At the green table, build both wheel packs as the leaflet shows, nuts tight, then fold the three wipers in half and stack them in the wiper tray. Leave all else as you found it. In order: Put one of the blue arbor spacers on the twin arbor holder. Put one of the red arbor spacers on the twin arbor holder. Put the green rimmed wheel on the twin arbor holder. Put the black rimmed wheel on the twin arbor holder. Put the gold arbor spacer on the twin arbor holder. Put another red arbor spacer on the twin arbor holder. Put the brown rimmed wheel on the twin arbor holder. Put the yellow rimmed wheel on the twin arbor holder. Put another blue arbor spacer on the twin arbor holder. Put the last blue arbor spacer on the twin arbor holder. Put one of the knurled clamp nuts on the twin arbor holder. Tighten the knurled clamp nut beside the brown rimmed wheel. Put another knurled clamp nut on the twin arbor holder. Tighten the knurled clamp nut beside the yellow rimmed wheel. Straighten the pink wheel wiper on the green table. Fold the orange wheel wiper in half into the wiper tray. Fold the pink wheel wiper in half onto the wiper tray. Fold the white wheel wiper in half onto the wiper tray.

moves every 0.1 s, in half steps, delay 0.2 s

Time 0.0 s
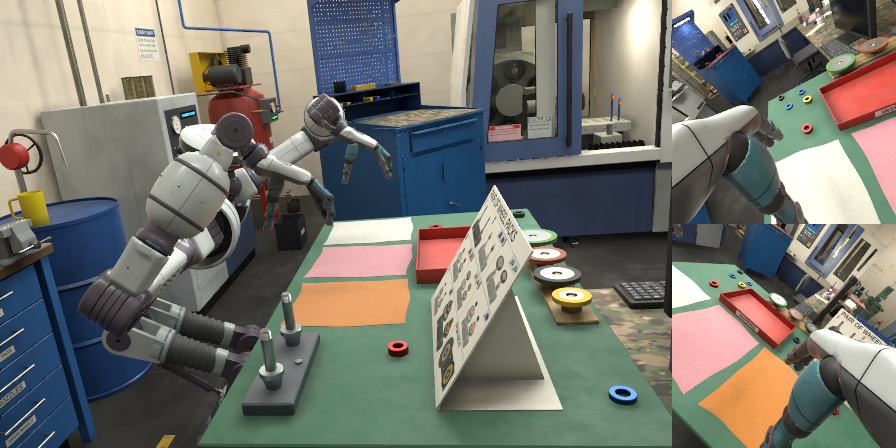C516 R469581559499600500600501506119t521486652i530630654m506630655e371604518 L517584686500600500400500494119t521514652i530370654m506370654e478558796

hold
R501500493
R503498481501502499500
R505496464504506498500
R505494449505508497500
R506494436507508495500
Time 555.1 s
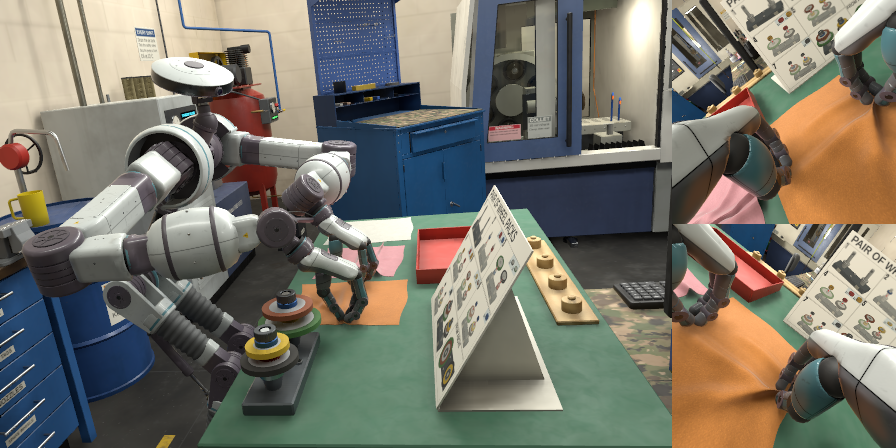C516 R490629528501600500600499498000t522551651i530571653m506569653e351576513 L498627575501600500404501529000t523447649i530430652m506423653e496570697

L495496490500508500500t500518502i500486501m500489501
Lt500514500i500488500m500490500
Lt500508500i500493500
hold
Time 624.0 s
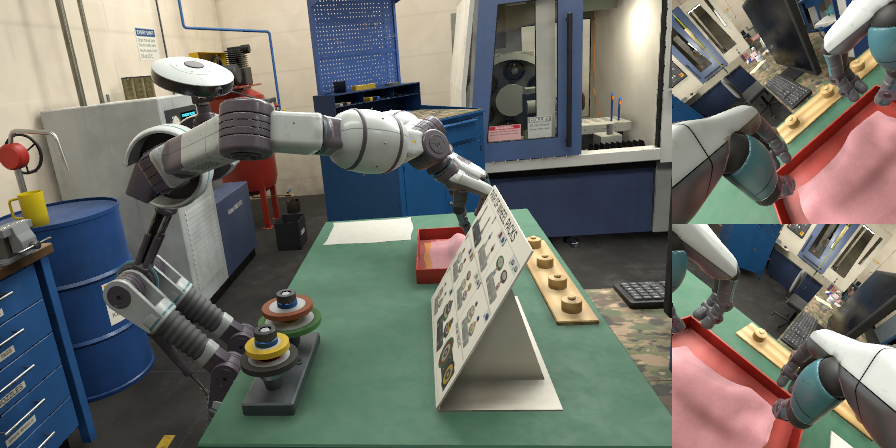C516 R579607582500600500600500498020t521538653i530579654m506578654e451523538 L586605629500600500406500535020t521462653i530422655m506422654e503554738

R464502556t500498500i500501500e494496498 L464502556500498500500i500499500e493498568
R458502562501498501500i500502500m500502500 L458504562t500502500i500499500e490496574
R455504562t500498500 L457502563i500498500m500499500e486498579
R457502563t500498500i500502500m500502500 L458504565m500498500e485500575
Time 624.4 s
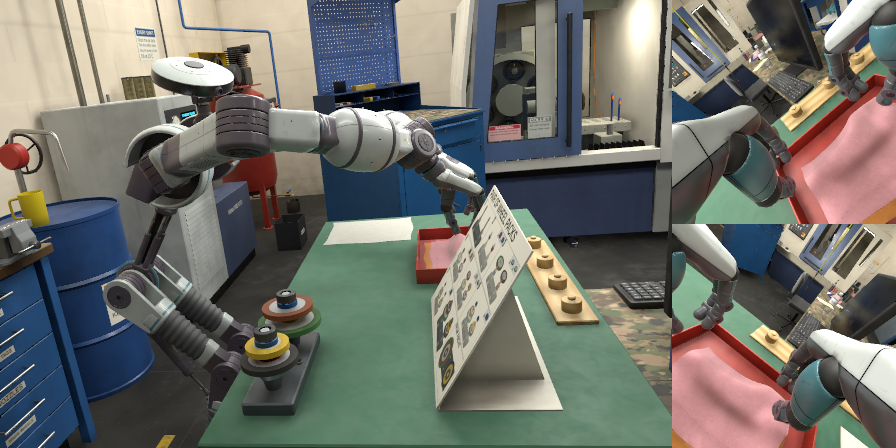C516 R573607592500600500600500498024t521536653i530580654m506580654e450522537 L580606639501600500406501535023t521464653i530420655m506420654e502554750

R457504563 L458504565500498503500t500502500i500498500
R457502563t500498500i500502500m500502500 L458504565
R457504563 L456504565i500498500m500498500
R457502563t500498500i500502500m500502500 L457504563501498501500t501501500e476498569
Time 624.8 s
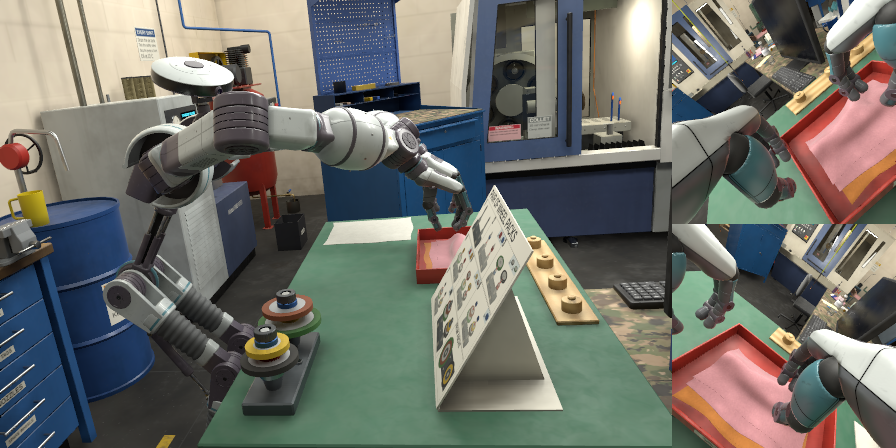C516 R563607605500600500600500499028t521534653i530582654m506582654e449520537 L571606652501600500406501534027t521466653i530418655m506418654e498554766

R457502563499498501500 L457502563t501502500i500498500m500498500e473496570
R457502563t501498500i500502500m500502500 L457502563e470498570
R456502565 L458504565t500502500m500498500e470500564
R456504565501498501500t500498500i500502500m500502500 L458506565499498501500i500499500e467500564
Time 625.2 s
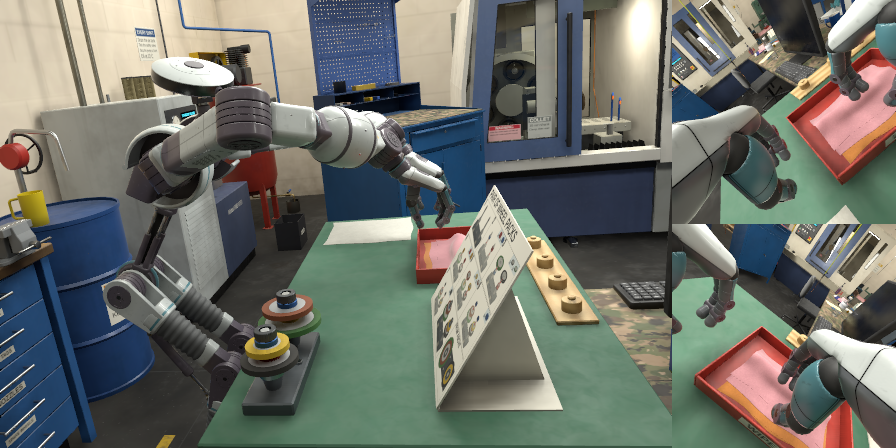C516 R554608618500600500600500500032t521532653i530584654m506584654e450518539 L561607665501600500406501533031t521468653i530416655m506416654e493555781

R457504563m500501500 L457504563t500502500i500498500
R457504563t500498500m500502500 L457504563501498501500m500499500
R457504563i500501500m500501500 L457502563501498501500t500502500i500498500m500498500
R457504563t500498500i500502500m500502500e521494521 L458502565
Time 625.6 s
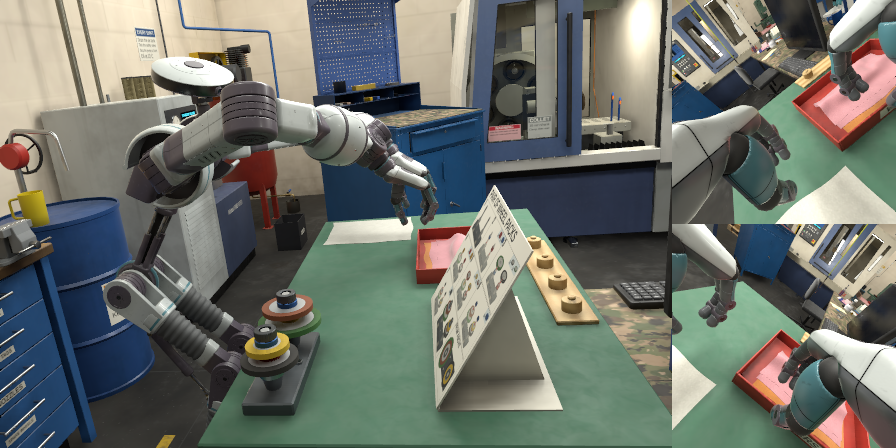C516 R545608631500600500600500501036t521530653i530586654m506586654e453516542 L552608679501600499405501532035t521470653i530414655m506414654e486555795

R457504563e524498524 L458504565t500502500i500498500m500498500
R455504562t500498500i500502500m500502500 L457506563
R457506561500498500500 L455508562501498501500t500502500i500498500m500498500e452496557
R457512558e528516522 L455512559m500499500e452496554
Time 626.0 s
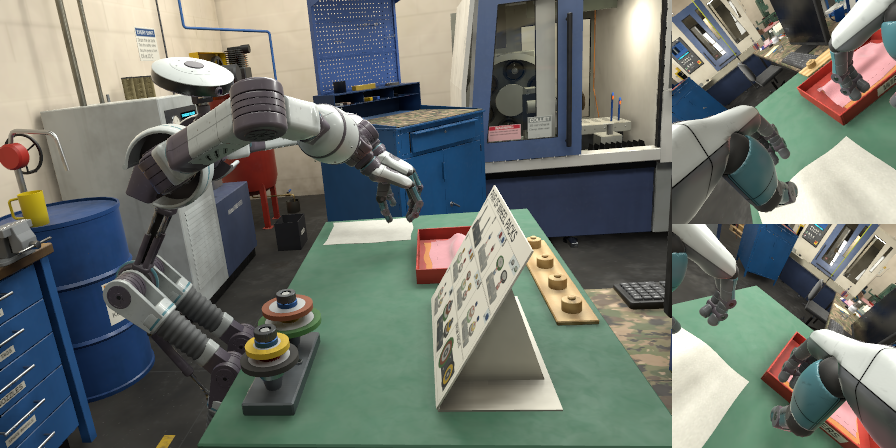C516 R536609645500600500600500500040t521528653i530588654m506588654e458515547 L543609692501600499405501531039t521471653i530412655m506412654e476556808

R454520555e529538515 L455520554e450502550
R453530549e531534519 L456530549
R453538544e530526524 L454538545
R454542542e531540522 L453540544
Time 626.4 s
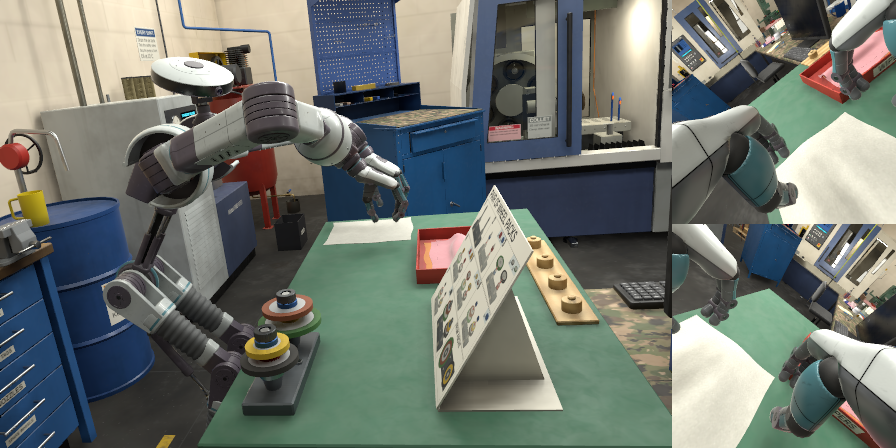C516 R526612656500600500600500501042t521527653i530589654m506589654e463517552 L534612704501600500405501530042t521473653i530411655m506411654e466556819

R457538537e528556514 L457538539
R462534531e525548517 L462534531
R470528524 L472528523
R481518518 L480518517
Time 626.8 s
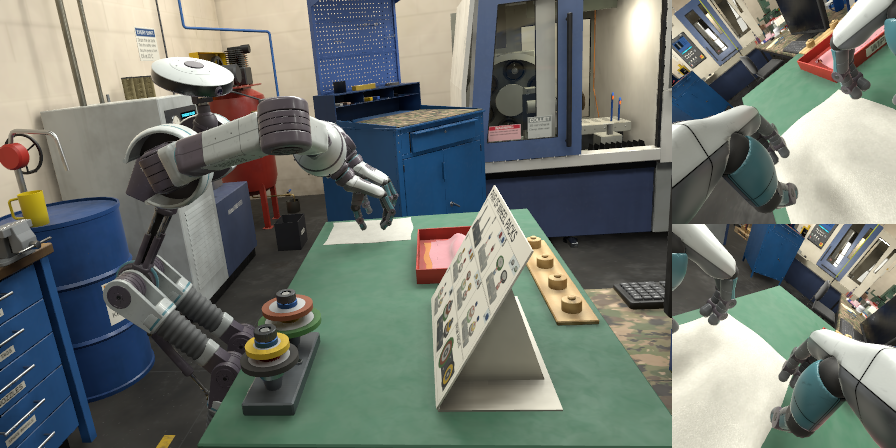C516 R517620664500600500600500501042t521527653i530589654m506589654e469526556 L524620713501600500405501530042t521473653i530411655m506411654e456559828

R491510508 L489510509
hold
R500500500
R500500500
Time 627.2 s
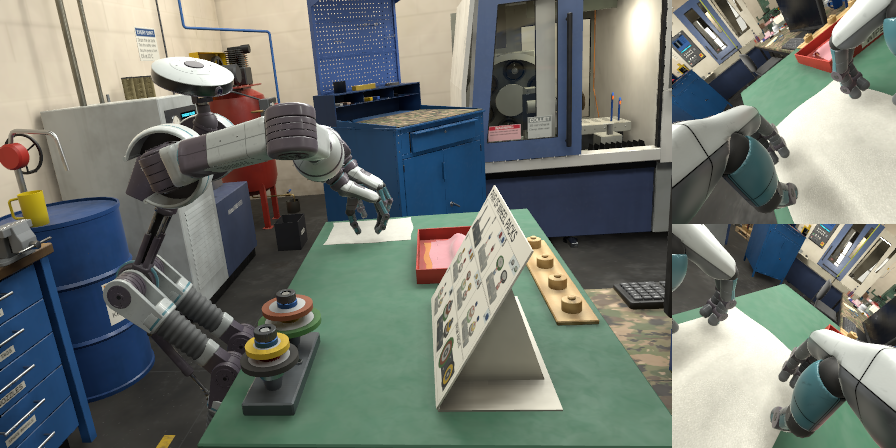C516 R513623667500600500600500501042t521527653i530589654m506589654e473529559 L521623716501600500405501530042t521473653i530411655m506411654e451560831

hold
hold
L501500501
hold
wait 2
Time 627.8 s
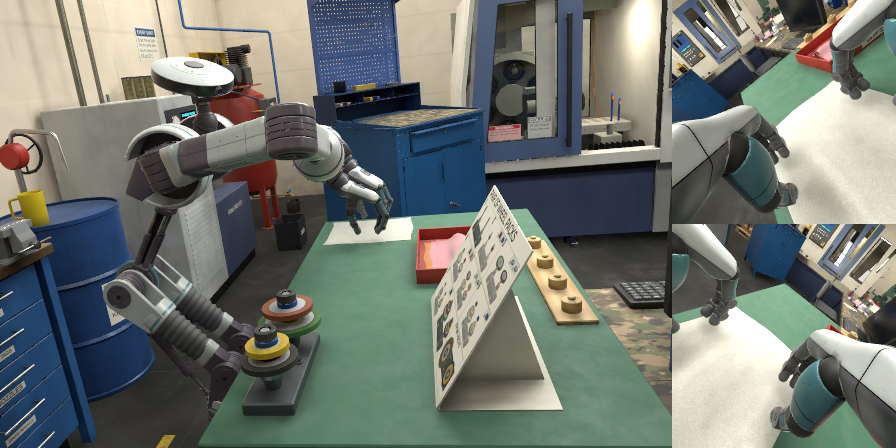C516 R513623668500600500600500501042t521527653i530589654m506589654e473529559 L521623716501600500405501530042t521473653i530411655m506411654e451560831

R503502500 L501504499
R507508498 L503510497
R508514497 L503514497
R507516495 L503516497
R505514497 L503514497
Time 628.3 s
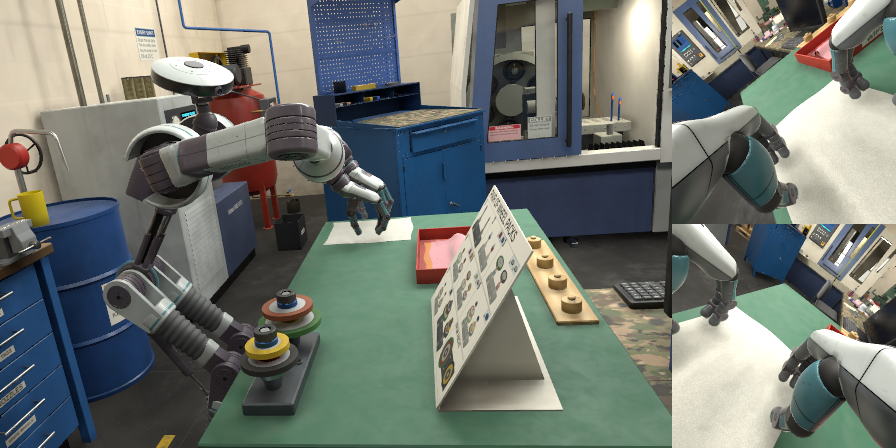C516 R514624667500600500600500501042t521527653i530589654m506589654e473530559 L521625715501600500405501530042t521473653i530411655m506411654e451561831

R503510497 L501512499
R500506500 L500508500
R500506500 L499506501
R500506500 L500506500
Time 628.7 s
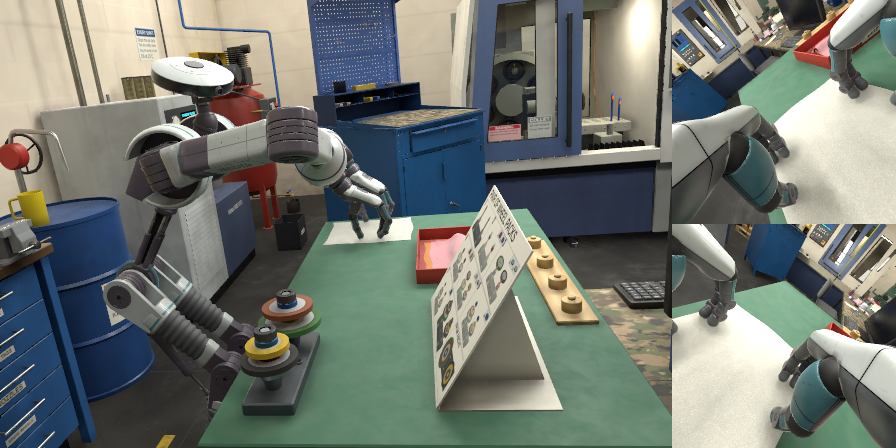C516 R515627667500600500600500501042t521527653i530589654m506589654e473531559 L522627715501600500405501530042t521473653i530411655m506411654e452562830

R500506500 L500508500
R500506500
R501508501
R501508501
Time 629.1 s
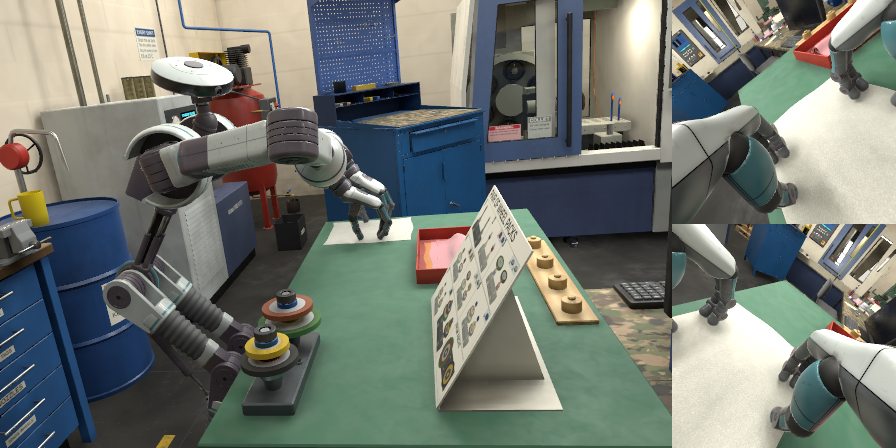C516 R515628667500600500600500501042t521527653i530589654m506589654e473532559 L522628715501600500405501530042t521473653i530411655m506411654e452562830

R500508500 Li499500499
Rt501500501 Lt501501500
Lt501501501m501500500
hold
Li501499500
Rt501499500 Lt501497500i501502501m500502500
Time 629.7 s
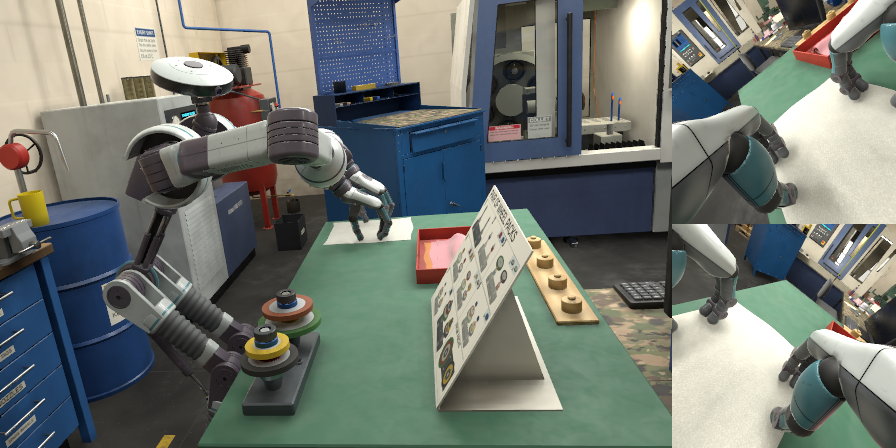C516 R515628667500600500600500501042t521527653i530589654m506589654e473532559 L522628715501600500405501530041t521472653i529411654m506411654e452562830

Lt501495499i500503500
hold
Lt501496500m500502500
Rm501500501 Lt501497500
R500506500501500501500t501498501i499500501 Lt501498500i500499501
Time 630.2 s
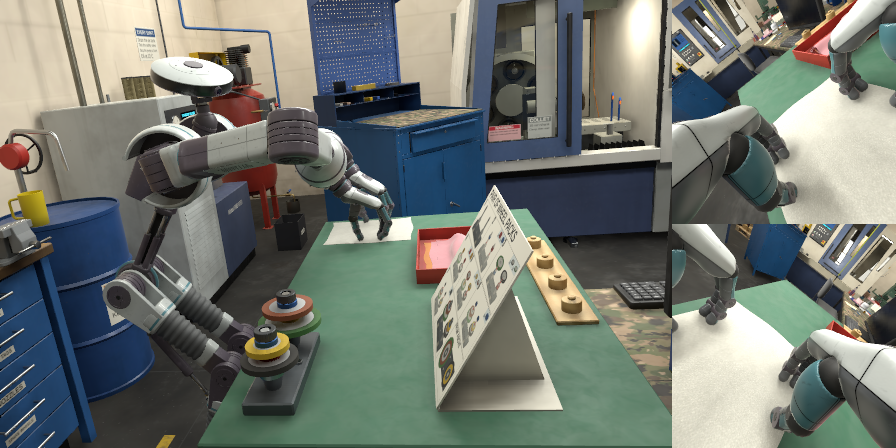C516 R515628667500600500600500501042t521527653i530589654m506589654e473532559 L521628715501600500405500530038t521471653i529413654m506412654e452562830

hold
R501508501t501501500i500498500m500498500
Rt501507499i500496499m500497499 Lt501499500
Rt501514497i500492498m500495498 L501506501i500501500
Rt502520495i500489497m500493498 Lt501493499i500505499m500502500
R500506500i500489498 Lt501488498i500509498m500504499
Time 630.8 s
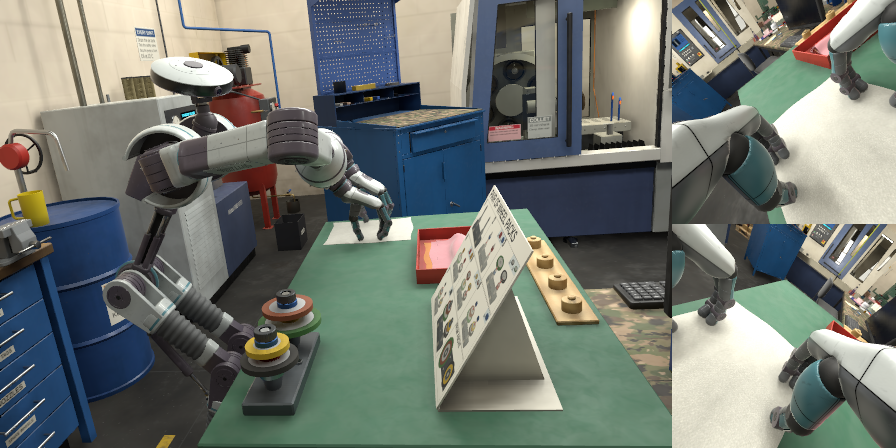C516 R515628667500600501600500501040t521527653i530588655m506588654e473532559 L521628715501600500405500530038t521472653i529413655m506413654e452562830

Rt501507499 Lt502484497i500509498m500504499
R497506500t500499501i500497500m500499500 Lt501487498m500504499
Rt498485504i500507502m499504502 L503506500t501494499i500502500
Ri500509502 Lt500501500i500499500
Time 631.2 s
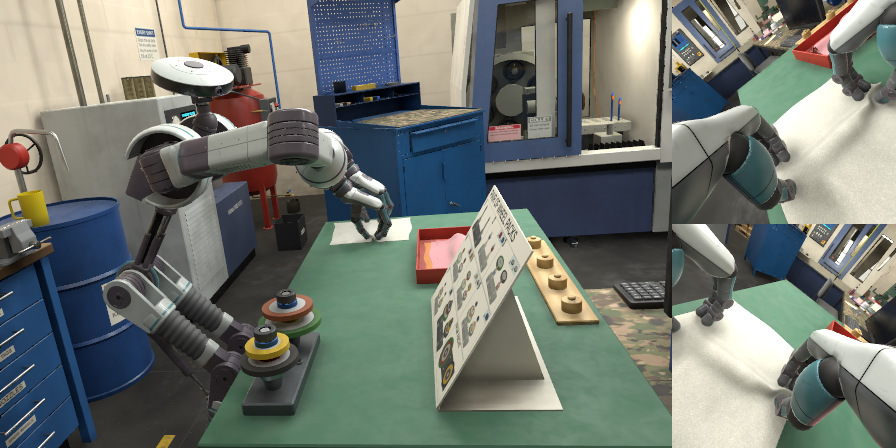C516 R515629667500600501600500501014t523546649i530578653m506582653e473533559 L521628715500600500405500530026t521464652i529421653m506416654e452562830

R501500501500500500500t499489502i500510502m499505502 L500500500t500502501i500499501
R503502500t500492502i501509502
Rt500493501m500504501
Lt500499500i500501500m500502501
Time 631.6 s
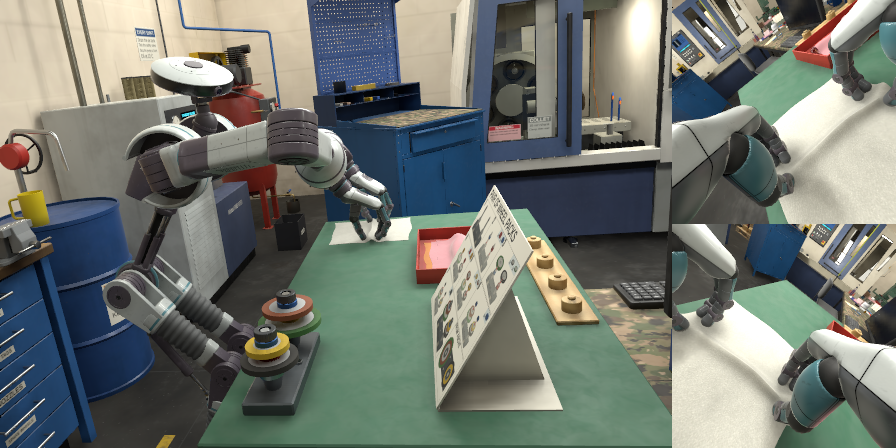C516 R515629667500600501600500501029t521534653i530584654m505584654e473532559 L522628715501600500405501530019t522459651i529422653m506417653e452563830

hold
hold
Rt500499500i500501500m500500501 Lt499500500
Rt500501500i500499500m500499500 L500504500t499502501
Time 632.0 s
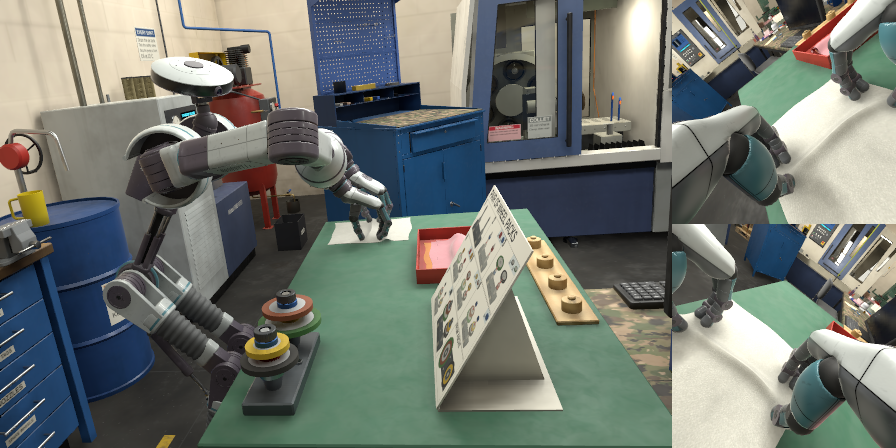C516 R515628667500600501600500501037t521529653i530586655m506586655e473532559 L522628715501600500405501530018t522459652i529423654m506419654e452563830

R503506500t500502500i500498500 L500506500t499504501i500498501m499500500
Rt500503500m500499500 L500508500t500505501i500496501
R500506500t501510498i500494498m500497499 Lt500506501m500499500
Rt501517496i500490497m500494498 Lt500507501
Rt502517496i500489497m500494498 Lt500504501i501500500m500501500
Rm500495499 L500506503t500501500m500500501
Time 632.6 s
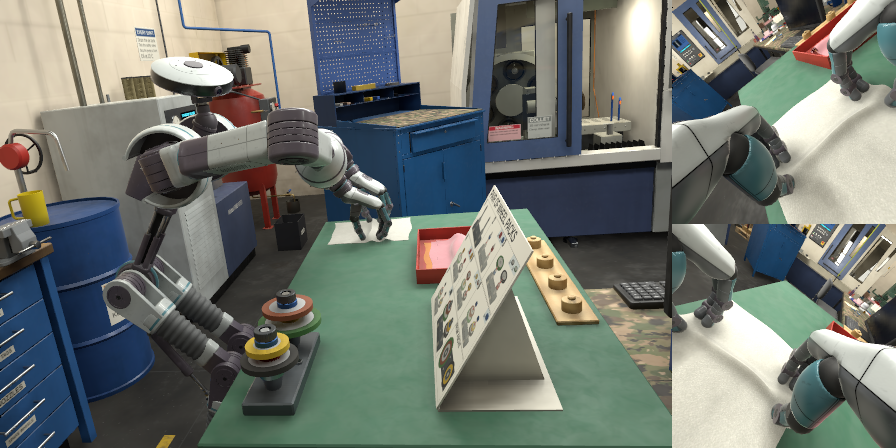C516 R515629667500600501600500501028t522535652i530582654m506584654e473532559 L522628715501600500405501530020t521460652i529421654m506419654e452563830

R500504500t500506499i500496500m500496500 Lt500497500i500503500m500501500
R500506500i500497500m500496500 Lt501492498i500506498m500502499
Rt500501500 Lt501491498m500503499
Rt500497501i500499500 Lt500494498i500503499
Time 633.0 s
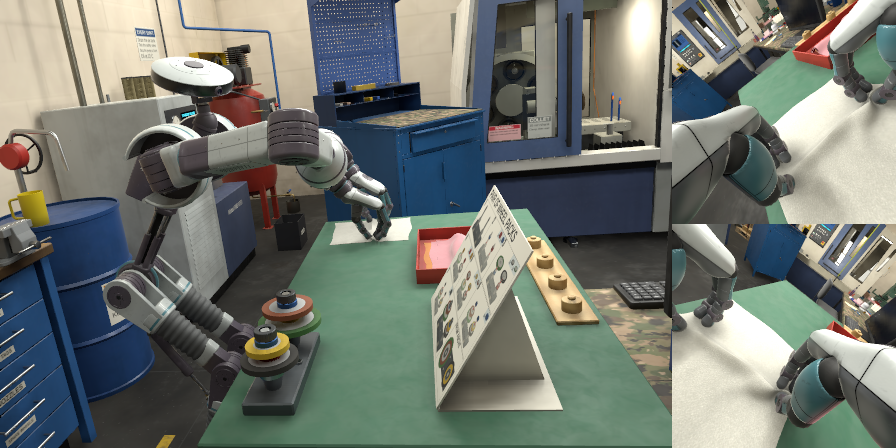C516 R516629667500600501600500501007t523549649i530573652m506579653e473533559 L522628715501600500405501530019t522460652i530422654m506420654e452563830

R497506500t499495502i500501501m500497500 L501506499t500498500i500500501m500501500
Rt499493503i500503502m500498501 L500506500t499502501i500499501
Rt499488503i500508502m500502501 Lt500503501i500498501
Rt499489502i500510502m500502501 Lm500500501
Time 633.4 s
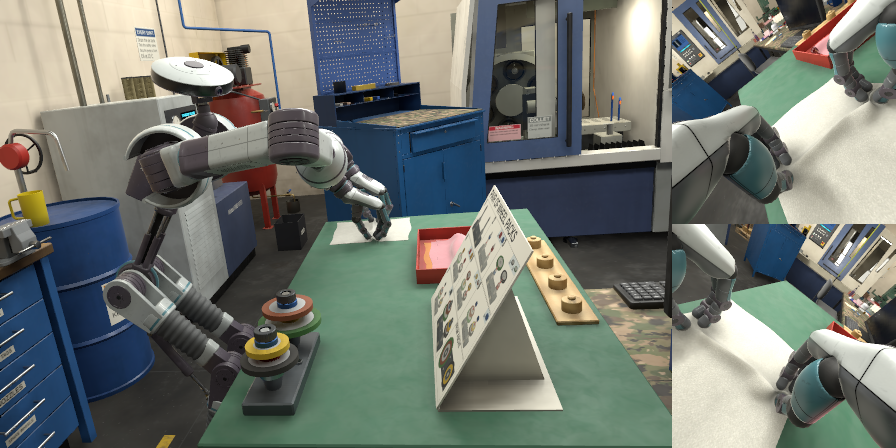C516 R516629667501600501600499501010t522546651i530573653m506579653e473533559 L522628715501600500405501530009t522454651i530427653m506422653e452563830

R501502501500500500500t499489502i500509502m500502501 L500500500t500504501
R503502500t499490502i500508502
Rt500492501i500506501m500502501
hold
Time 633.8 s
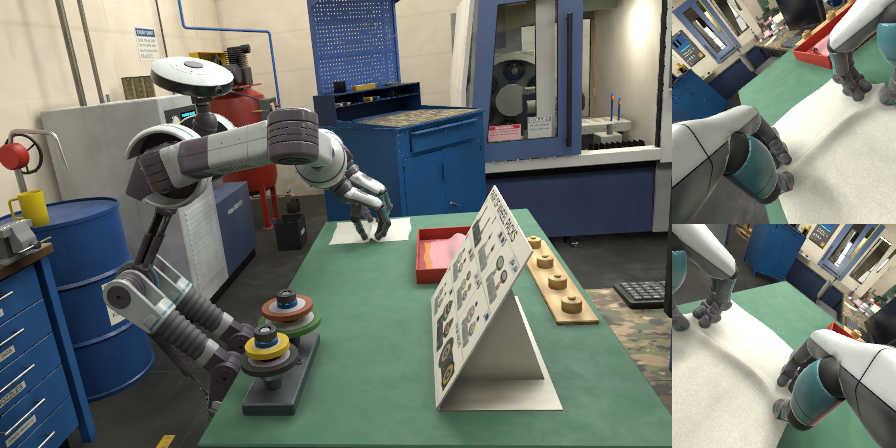C516 R516628667501600501600499502023t521537653i530581655m506581654e473532559 L522628715501600500405501530013t522457652i530425654m506421654e452563830

Rt500494501
Rt500496501m501501501 Li500499500
hold
Ri500501500 Lt499502501
R500504500t500498501m500501500
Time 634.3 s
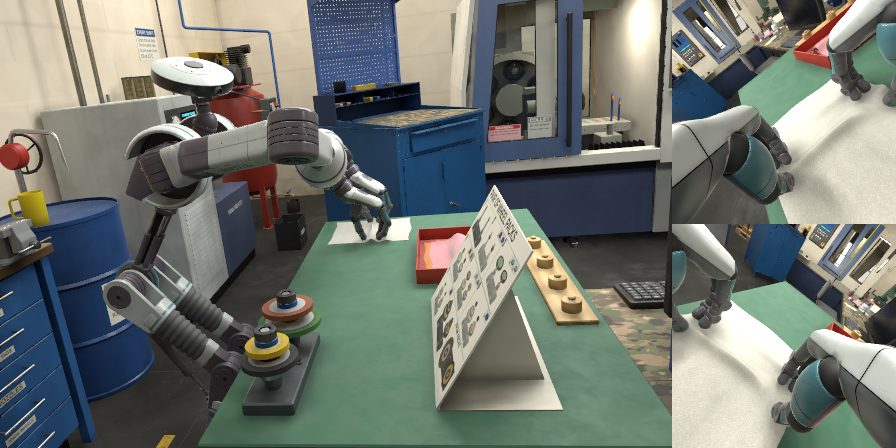C516 R516628667501600501600499501029t521533653i530583655m506581655e473532559 L522628715501600500405501530014t522457652i530425654m506422654e452563830

Ri500499500
L501504501i500499500
Rt500499500i500498500m499500500 Lt500503501i500499501
Ri500498500m499499500 L501506501t499504501i500498501
Lt499505501
Rt500499500 Lt499500501i500501501m500502501
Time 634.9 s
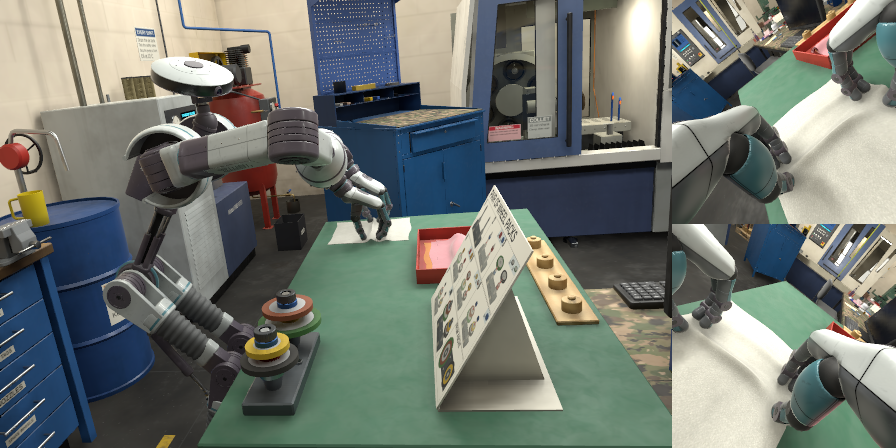C516 R516628667501600501600499501028t521534654i530582655m506582655e473532559 L522628715501600500405501530014t522457652i530424654m506422654e452563830

Lt499498501i500504501m500504501
Rt500500499i500499499m500499499 L500508500i500505500m500505500
L500508500t500496500i500507499m500506499
Rt500501500 Lt500494499i500507499m500506499
Li500506500m500505500
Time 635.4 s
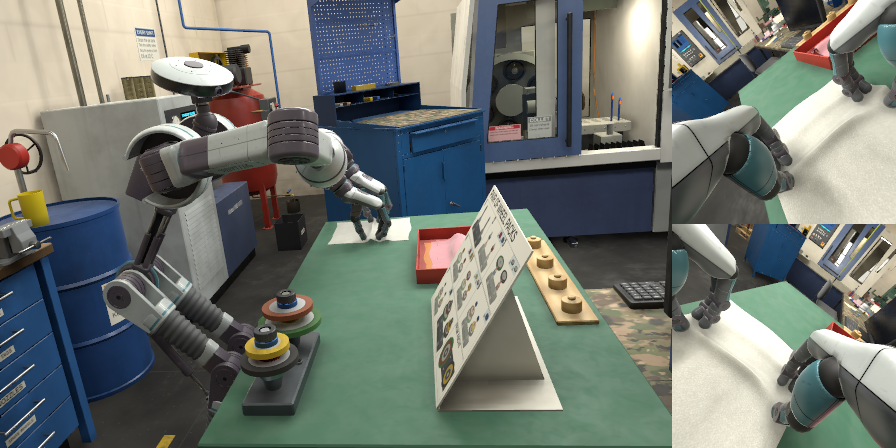C516 R516628667501600501600499501027t521533653i530581654m506581654e473532559 L522628715501600500405501530010t521457654i530426655m506425655e452563830

L501506501t500495500i500505500m500504500
Rt500501500 Lt500495500i500506500m500505500
Lt500495500i500507499m500505500
Lt500494500m500505500
